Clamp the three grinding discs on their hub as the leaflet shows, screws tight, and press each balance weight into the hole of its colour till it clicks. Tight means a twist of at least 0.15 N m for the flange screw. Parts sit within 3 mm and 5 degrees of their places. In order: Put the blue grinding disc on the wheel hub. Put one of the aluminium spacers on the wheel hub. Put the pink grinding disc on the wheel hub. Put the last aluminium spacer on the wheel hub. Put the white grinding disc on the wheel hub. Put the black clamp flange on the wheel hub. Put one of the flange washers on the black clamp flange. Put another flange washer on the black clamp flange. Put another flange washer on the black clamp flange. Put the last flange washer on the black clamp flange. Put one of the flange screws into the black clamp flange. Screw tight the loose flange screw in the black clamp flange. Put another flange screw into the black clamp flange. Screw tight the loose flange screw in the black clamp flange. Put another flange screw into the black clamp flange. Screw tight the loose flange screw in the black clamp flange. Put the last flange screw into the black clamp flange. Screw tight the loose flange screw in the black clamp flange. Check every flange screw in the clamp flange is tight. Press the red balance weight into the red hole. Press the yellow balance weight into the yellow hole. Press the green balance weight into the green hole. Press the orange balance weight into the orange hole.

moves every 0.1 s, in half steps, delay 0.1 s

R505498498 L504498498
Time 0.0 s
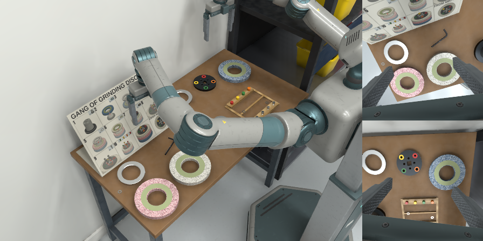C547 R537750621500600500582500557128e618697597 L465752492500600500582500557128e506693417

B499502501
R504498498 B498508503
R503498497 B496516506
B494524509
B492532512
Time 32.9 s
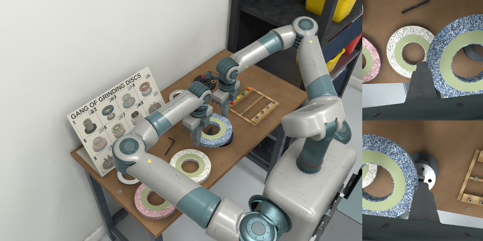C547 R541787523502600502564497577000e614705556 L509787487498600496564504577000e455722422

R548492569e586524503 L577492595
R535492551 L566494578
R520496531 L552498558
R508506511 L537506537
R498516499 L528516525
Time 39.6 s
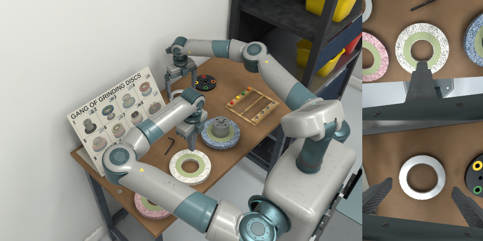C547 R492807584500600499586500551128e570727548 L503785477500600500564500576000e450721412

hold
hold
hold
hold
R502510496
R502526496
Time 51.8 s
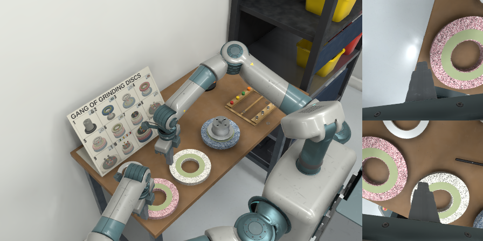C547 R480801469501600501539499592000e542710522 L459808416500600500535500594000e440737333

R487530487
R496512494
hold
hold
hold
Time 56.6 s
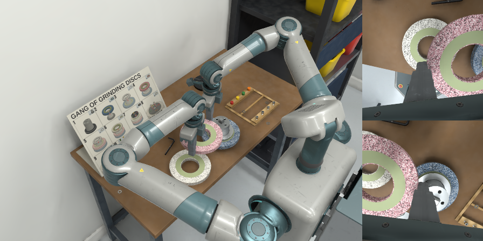C547 R525786519501600503540497591000e599703553 L505787474499600496540504592000e451720413

R571494563492502503500e599528517 L586492604511504496500
R569492562492502503500e599526512 L585492601
R565492558 L581492597
R549494540 L567492581
R532498521495500502500 L550496561508502497500
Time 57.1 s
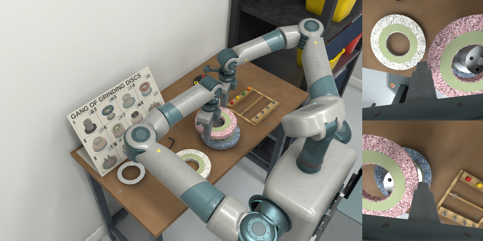C547 R541786537501600503542497591000e622708557 L520787494499600496541504591000e465720433

R514506503 L533506541
R504516493 L523514530
R498520486 L518518522511500496500
R496520482 L515516519
L514508516
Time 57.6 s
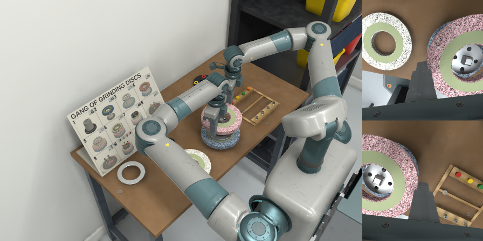C547 R547790544501600503543496590000e629712557 L526790500498600495542505591000e471722439

hold
R492496476 L511494514
hold
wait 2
R490498475 L509496513
R490504475 L508502511
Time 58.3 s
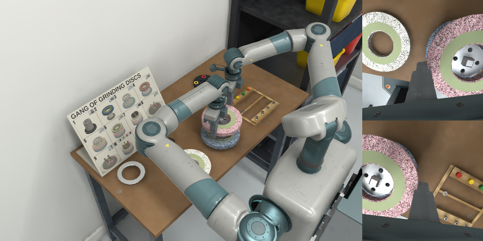C547 R547792544501600504543496590000e629713558 L526792501498600496542504591000e471724440

R490512475 L508508511
R490518475 L509514513
R491532478e489512504 L511528514
R491542478 L512540515
R491546478 L511544514
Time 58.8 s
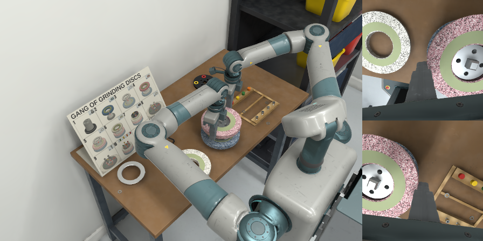C547 R547796544501600504543496590000e628715558 L526797500498600496542504591000e470726440

R491544478 L510542516
R491532478 L511528514
R491520478 L511518514e503514504
R491508478 Le504504504
L511502514
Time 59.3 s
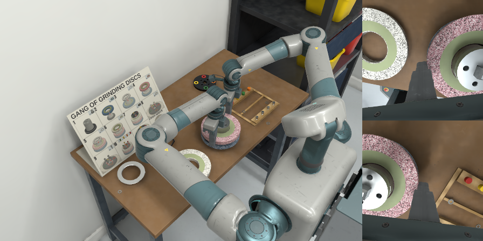C547 R547806544501600503543496590000e627718559 L526806500498600496542504591000e470732440

hold
hold
R498500490 L505502503
R504496502 L499500493
R509484509 L495486484
R511468514 L491470478
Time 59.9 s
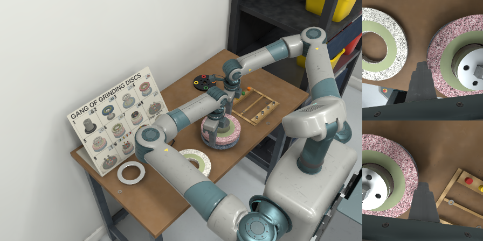C547 R547806544501600502542498591000e628719559 L526806500499600498542502591000e469732439

R511456514 L490456479
R505456507 L495458484
R503470504 L498470490
hold
hold
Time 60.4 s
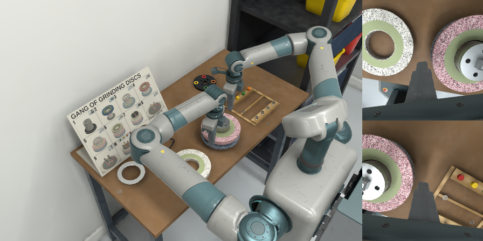C547 R548799547500600500542500591000e632718558 L525799497500600500542500591000e466728436

hold
hold
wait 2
R500496496 L498498495
R499496493e494492499 L496498494
hold
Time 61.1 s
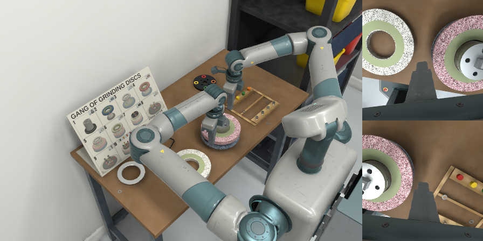C547 R548798547500600500542500591000e631717558 L524799497500600500542500591000e466728435

hold
hold
hold
R515488514500506500500 L487498478500500500540
R530476533500512500500 L471498456500500500540
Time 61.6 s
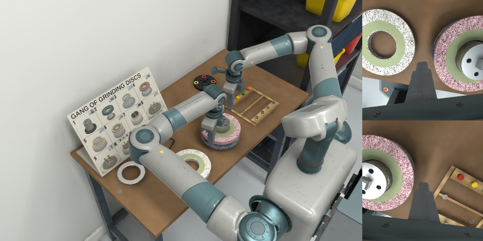C547 R548798546500600500542500591000e631716558 L524799496500600500542500591000e465728435

R551462559500520500500 L448498426500500500540
R565452575500526500500 L432498408500500500540e430498413
R572446584500530500500 L419498399500500500540e424498397
R571448581500528500500 L409498400500500500540e428500390
R557458565501522498500 L398500413498500499539e433506385
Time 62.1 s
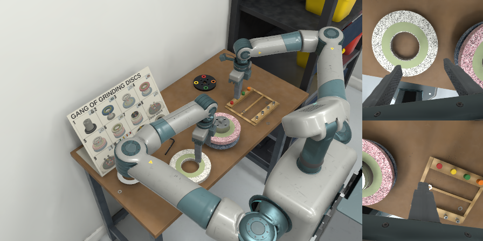C547 R558791559500600500555501583000e644717556 L513799482500600500542500591090e454727421

R542470546501516498500 L389500428e442504388
R523482525 L379500452
L370498473
L368498491
L368498505
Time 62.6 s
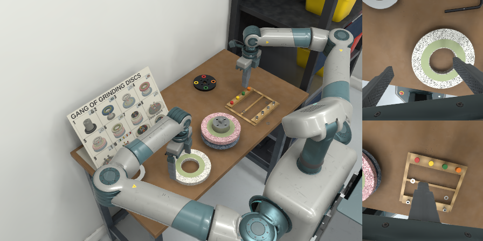C547 R567785569500600500564501577000e651718555 L489799468500600500542500591128e442728397

L368498512
L367498515
L367502515
L369508515e496508489
L379522513e498512495
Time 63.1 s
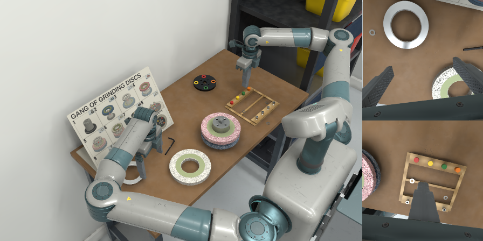C547 R567785570500600500564500577000e651718555 L460799470501600499542500591128e439730387

L395538512
L431546508
L464546504
L488530501
hold
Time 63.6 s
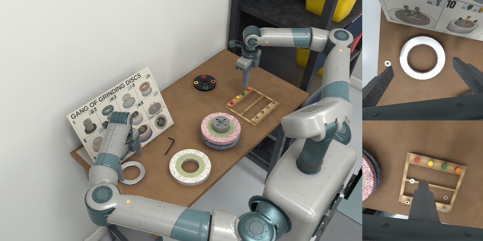C547 R567785570500600500564500577000e651718555 L440806472501600499542500591128e439735387

hold
hold
L501514498
L501528498502498501500
L501540498
